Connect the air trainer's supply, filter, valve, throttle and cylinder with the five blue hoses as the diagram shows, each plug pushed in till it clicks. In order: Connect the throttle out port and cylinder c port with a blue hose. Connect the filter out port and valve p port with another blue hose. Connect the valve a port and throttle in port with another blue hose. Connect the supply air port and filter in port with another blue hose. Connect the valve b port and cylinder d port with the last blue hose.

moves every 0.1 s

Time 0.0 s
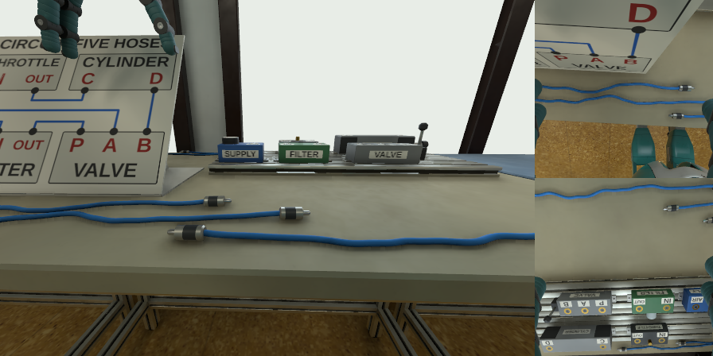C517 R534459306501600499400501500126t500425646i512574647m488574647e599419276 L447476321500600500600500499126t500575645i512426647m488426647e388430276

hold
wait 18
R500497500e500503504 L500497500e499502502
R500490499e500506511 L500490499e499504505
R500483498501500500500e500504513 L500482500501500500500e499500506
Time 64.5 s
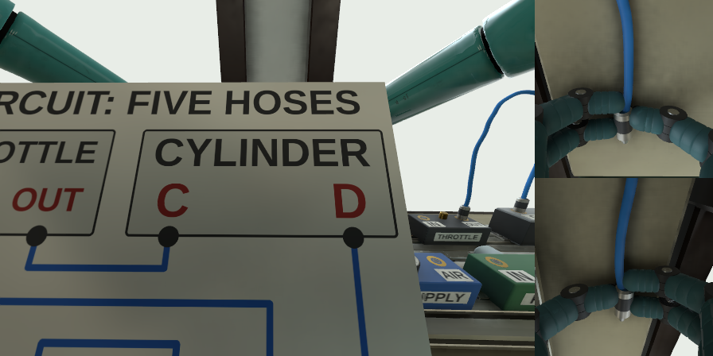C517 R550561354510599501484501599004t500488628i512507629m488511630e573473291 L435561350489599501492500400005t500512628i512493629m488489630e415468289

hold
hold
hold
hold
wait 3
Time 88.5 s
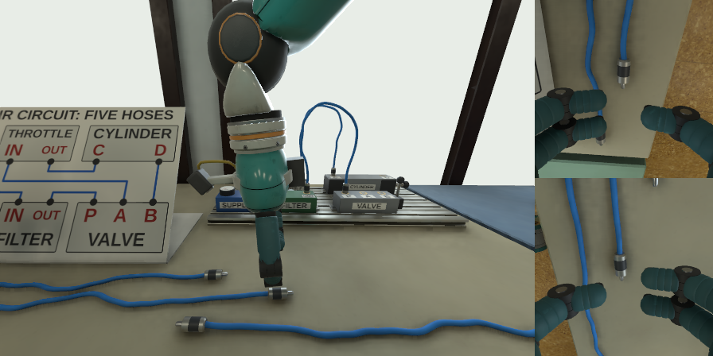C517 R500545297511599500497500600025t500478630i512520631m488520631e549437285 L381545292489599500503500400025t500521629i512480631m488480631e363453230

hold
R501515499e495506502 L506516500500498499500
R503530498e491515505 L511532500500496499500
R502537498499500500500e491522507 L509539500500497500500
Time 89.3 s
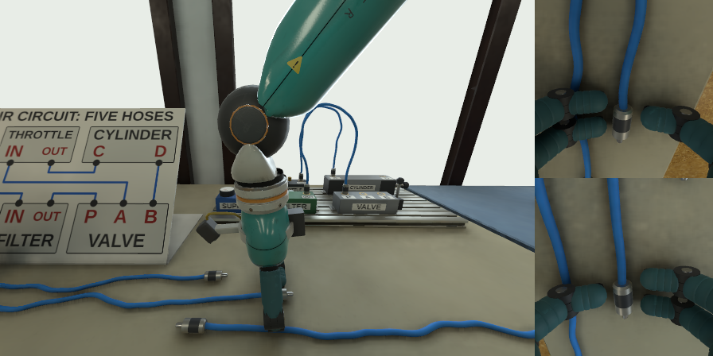C517 R501561297511599500497501600024t500479629i512520630m488520631e544447288 L385561293490600500508501400024t500521629i512480629m488480631e365458239

L500503499499500500500
Li500500502m500500499
R500501500 L500501499
R500500500t500504500i500497501m500495500 L500500499t500497501i500502502m500505500
R500499500t500505500i500496501 Lt500496500i500504501
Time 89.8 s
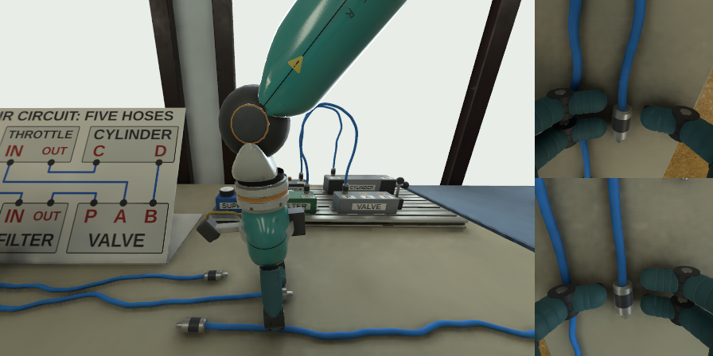C517 R501561296510599499497501600024t500479629i512520630m488520631e544447288 L385561293490600500508501400024t500521629i512480630m488480630e365458238

Ri500496501m500495500 L500500499t500496500
Rt500504500i500495501m500495500 Lt500496500i500504501m500505500
Rt500503500i500495500m500495500 Li500504501m500505500
Rt500503500i500495500m500495500 Lt500497500i500504500m500505499
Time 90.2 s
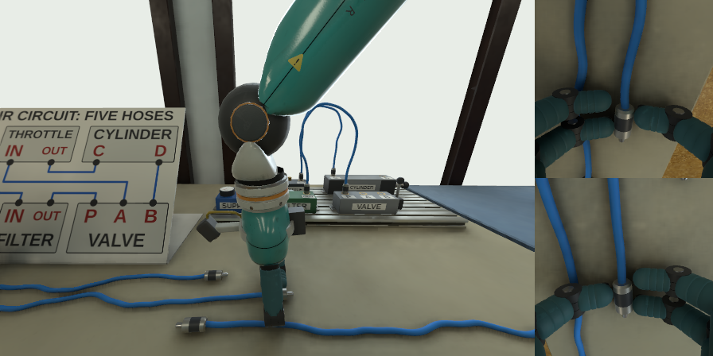C517 R501560296510599499497501600014t500483630i512515631m488514631e544447287 L385561293490600500508501400015t500516629i512483630m488486631e365458238

Rt500504500i500495500m500494500 Lt500497500i500505500m500505500
Rt500499499i500495500m500500499 Lt500502500i500505500m500500499
Rt500500499i500499500m500499499
Rt500505497i500496498m500495497 Li500505500m500499499
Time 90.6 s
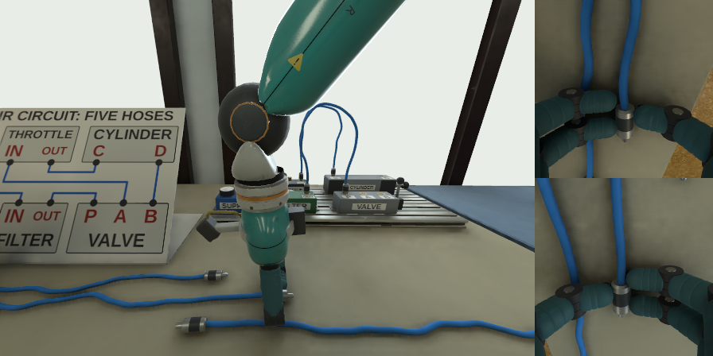C517 R501560296511599500497501600011t500483630i512510631m488511631e544446287 L385561293490600500508501400012t500516630i512487631m488488631e365458238

Rt500510495i500494496m500491496 Li500505500
R500501500t500511494i500493495m500491495 Li500505500
Ri500493496 Li500505500
R500501500t500510495m500492496 Li500505500
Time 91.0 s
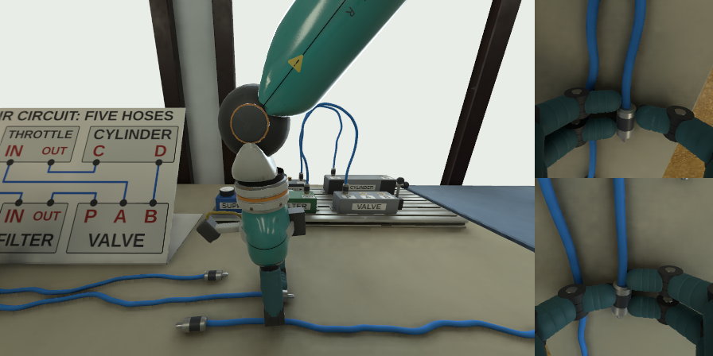C517 R501561296511599500497501600007t500486629i512509630m488509630e544447287 L385561293490600500508501400012t500517630i512490631m488487630e365458238

Ri500493496m500491496 L500500499i500505500
R500501500i500492496 L500501498i500506500
Rt500511494i500491495m500490495 Li500506499
L500501499t500496498i500502498m500501499
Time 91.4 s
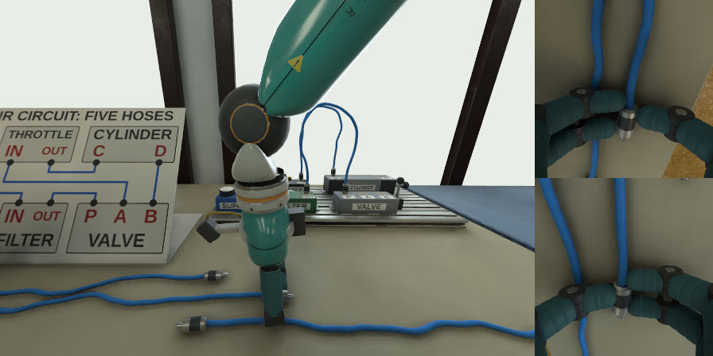C517 R501561296511599500497501600006t500486629i512509630m488509630e544447287 L385560293490600500508501400011t500518630i512493632m488487630e365457238

Lt500491496i500505496m500505498
Lt500487493i500508494m500508496
Lt500488493i500510494m500509496
Lt500489494
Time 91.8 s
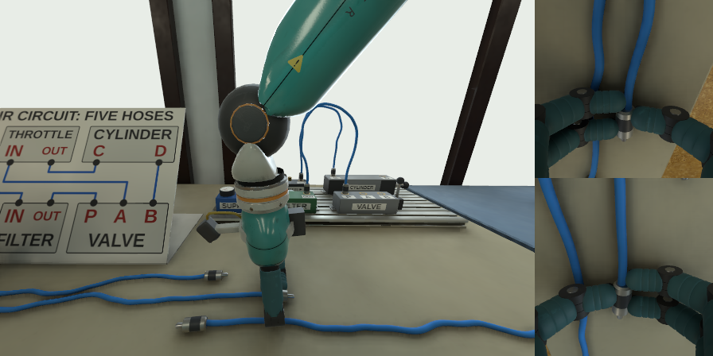C517 R501561296511599500497501600006t500486629i512509630m488509630e544447287 L385560293490600500508501400005t500514628i512493630m488489629e365458238

Lt500490495
hold
Li500510494m500509496
Lt500490494
L500501499
hold
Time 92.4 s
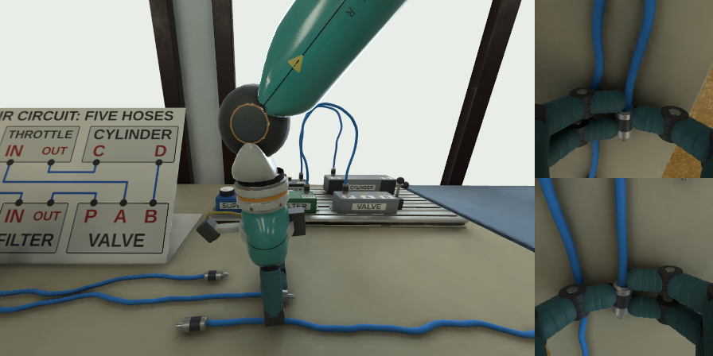C517 R501561296511599500497501600006t500486629i512509630m488509630e544447287 L385560293490599500508501400005t500513628i512493631m488489630e365458238

hold
hold
hold
hold
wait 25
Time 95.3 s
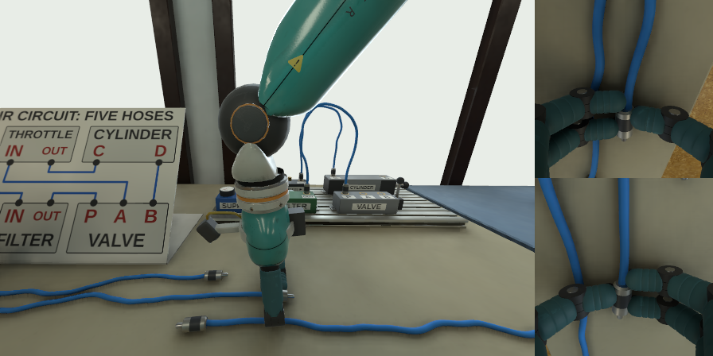C517 R501561296511599500497501600006t500486629i512509630m488509630e544447287 L385560293490600500508501400005t500513628i512493631m488489630e365458238

hold
hold
hold
hold
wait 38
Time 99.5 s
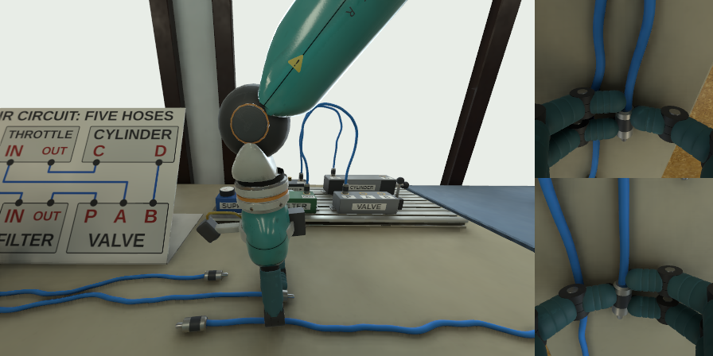C517 R501561296511599500497501600006t500486629i512509630m488509630e544447287 L385560293490599500508501400005t500513628i512493631m488489630e365458238

hold
hold
hold
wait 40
R500494498500503503500 L506490499499499499500
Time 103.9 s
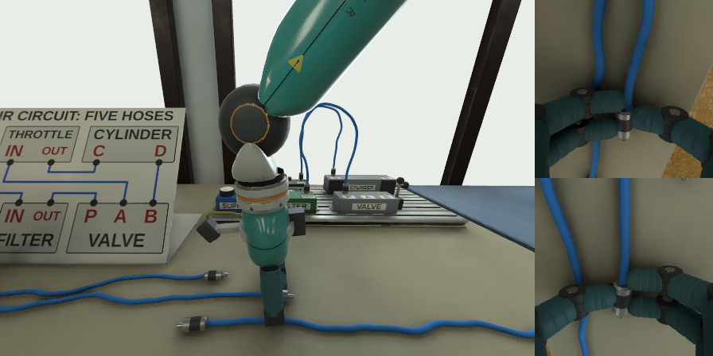C517 R501560296510599499498501600006t500486629i512509630m488509630e544447287 L385560292490600500508500400005t500513628i512494631m488489630e365457238

R502487496500506506500 L514479500499498497500
R505487493501508509500 L524472501501497493500
R508490488501510511500 L531469499501495490500
R508484487501511513500 L526465498501494489500
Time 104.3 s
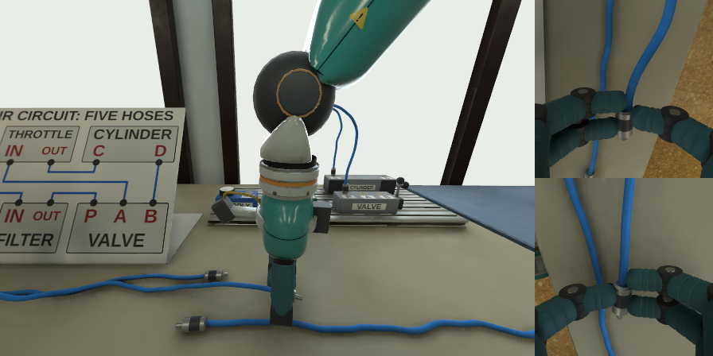C517 R504555292495600500511500599006t500486629i512509630m488509630e552440286 L396547292502600501514500401005t500513628i512494630m488489630e364454234

R507476489501510513500 L517461498501494489500
R506474492501508510500 L511462498501493490500
R506478495501507507500 L509465499501492491500
R505485498501505505500 L508473501501494493500
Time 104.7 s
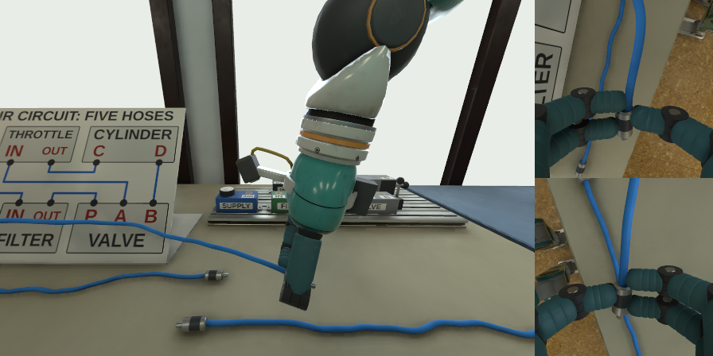C517 R506544289481598504524500597006t500486629i512509630m488509630e564430281 L402531292515599504525500403005t500513628i512494631m488489630e363451226

R504491500501503504500 L506482501501496495500
R502496500 L504491501501498497500
hold
L500500500
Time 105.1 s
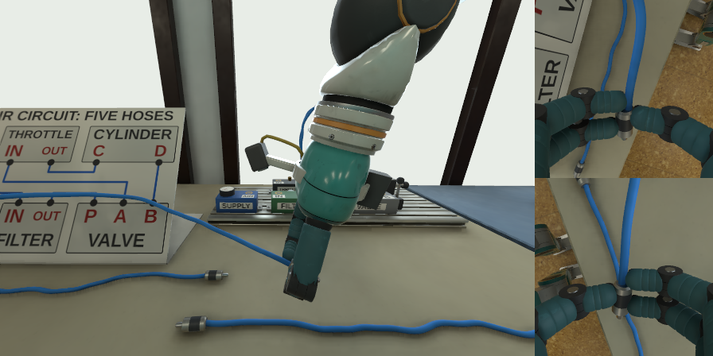C517 R507542289479598505525500597006t500486629i512509630m488509630e567428280 L403527292519598506528500404005t500513628i512494631m488489630e363450223

R500500500
hold
hold
Rt500508496i500494497m500492497
hold
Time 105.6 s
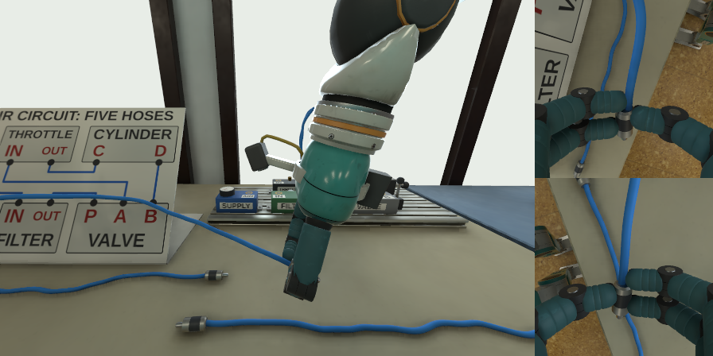C517 R507542289479598505525501597006t500486629i512509630m488509631e567428280 L403527292519598506527500404005t500513628i512494631m488489630e363450223

B500496500
Ri500493497m500492496 B499489500
B499481500
B499475500
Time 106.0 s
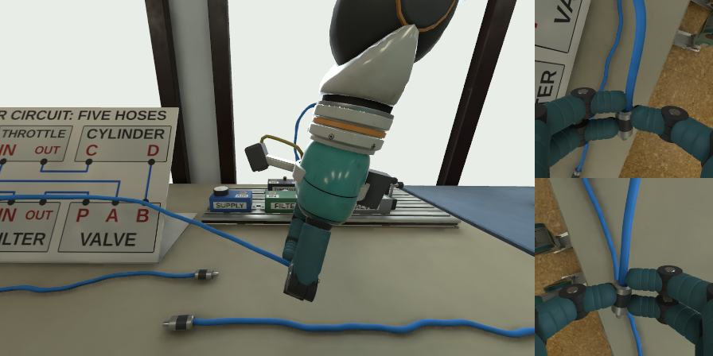C517 R507542289479598505525500597006t500486629i512509631m488509631e566428280 L403528292519598506527500404005t500513628i512494631m488489630e362450223

B499471500
B498469500
B498468500
B498469501
